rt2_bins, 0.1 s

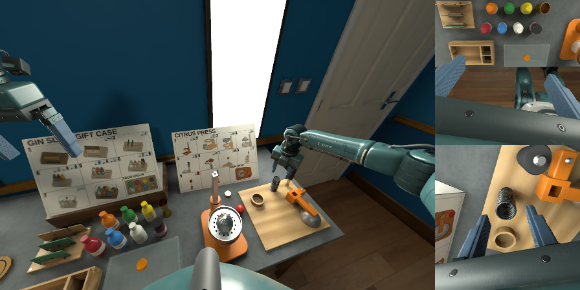R 548 -316 123, 0 0 -100, -68 -73 0, 50. L 350 320 443, 1 0 -100, 0 -100 0, 110. Base. Camera 116 -5 620, 80 -4 -60, -6 -100 0

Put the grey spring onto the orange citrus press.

0 128 128 128 128 128 128 139 128 128 128 128 128 128 0 128 128 128
